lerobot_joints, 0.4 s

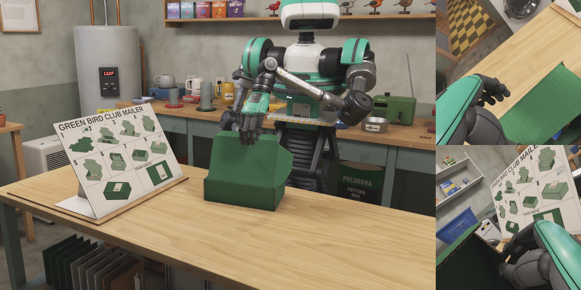R joints 11 20 -46 104 -66 -70 161, 531 -113 132, 95 25 -17, 27 -95 15, 0, tips 16 39 124, 21 55 125, 4 50 125, -12 52 121, -27 50 109. L joints 64 12 -52 90 32 -100 51, 538 -4 215, -14 0 -99, -99 1 14, 79, tips 15 0 125, 21 -93 126, 4 -94 126, -12 -94 121, -27 -94 108. Torso joints 311. Base. Camera 1617 479 522, -84 -47 -28, -49 87 0
{"right_j1.pos": 11.3, "right_j2.pos": 20.0, "right_j3.pos": -45.9, "right_j4.pos": 104.0, "right_j5.pos": -65.9, "right_j6.pos": -70.1, "right_j7.pos": 161.2, "right_grip.pos": 0, "right_thumb_x.pos": 16.4, "right_thumb_y.pos": 39.2, "right_thumb_z.pos": 124.1, "right_index_x.pos": 21.4, "right_index_y.pos": 54.8, "right_index_z.pos": 124.8, "right_middle_x.pos": 3.9, "right_middle_y.pos": 50.4, "right_middle_z.pos": 125.3, "right_ring_x.pos": -11.8, "right_ring_y.pos": 51.8, "right_ring_z.pos": 120.9, "right_little_x.pos": -27.5, "right_little_y.pos": 49.6, "right_little_z.pos": 109.4, "left_j1.pos": 64.2, "left_j2.pos": 11.7, "left_j3.pos": -51.9, "left_j4.pos": 89.6, "left_j5.pos": 32.0, "left_j6.pos": -100.4, "left_j7.pos": 50.9, "left_grip.pos": 82, "left_thumb_x.pos": 15.0, "left_thumb_y.pos": 0.3, "left_thumb_z.pos": 124.5, "left_index_x.pos": 20.8, "left_index_y.pos": -93.3, "left_index_z.pos": 125.7, "left_middle_x.pos": 4.3, "left_middle_y.pos": -93.6, "left_middle_z.pos": 125.6, "left_ring_x.pos": -12.4, "left_ring_y.pos": -94.1, "left_ring_z.pos": 121.4, "left_little_x.pos": -27.3, "left_little_y.pos": -93.8, "left_little_z.pos": 107.5, "t1.pos": 311.4, "forward.pos": 0.0, "left.pos": 0.0, "turn_left.pos": 0.0}

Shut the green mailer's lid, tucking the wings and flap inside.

{"right_j1.pos": 11.4, "right_j2.pos": 19.9, "right_j3.pos": -46.0, "right_j4.pos": 103.4, "right_j5.pos": -65.6, "right_j6.pos": -69.8, "right_j7.pos": 161.0, "right_grip.pos": 0, "right_thumb_x.pos": 10.9, "right_thumb_y.pos": 50.5, "right_thumb_z.pos": 119.5, "right_index_x.pos": 20.4, "right_index_y.pos": 42.8, "right_index_z.pos": 120.8, "right_middle_x.pos": 3.9, "right_middle_y.pos": 47.4, "right_middle_z.pos": 124.3, "right_ring_x.pos": -12.3, "right_ring_y.pos": 51.9, "right_ring_z.pos": 120.9, "right_little_x.pos": -27.7, "right_little_y.pos": 50.5, "right_little_z.pos": 109.4, "left_j1.pos": 64.8, "left_j2.pos": 12.1, "left_j3.pos": -52.7, "left_j4.pos": 89.2, "left_j5.pos": 32.8, "left_j6.pos": -99.8, "left_j7.pos": 51.3, "left_grip.pos": 82, "left_thumb_x.pos": 15.3, "left_thumb_y.pos": -0.3, "left_thumb_z.pos": 124.6, "left_index_x.pos": 20.7, "left_index_y.pos": -93.4, "left_index_z.pos": 125.7, "left_middle_x.pos": 4.4, "left_middle_y.pos": -93.8, "left_middle_z.pos": 125.6, "left_ring_x.pos": -12.4, "left_ring_y.pos": -94.6, "left_ring_z.pos": 121.5, "left_little_x.pos": -27.5, "left_little_y.pos": -94.9, "left_little_z.pos": 107.4, "t1.pos": 311.7, "forward.pos": 0.0, "left.pos": 0.1, "turn_left.pos": 0.0}
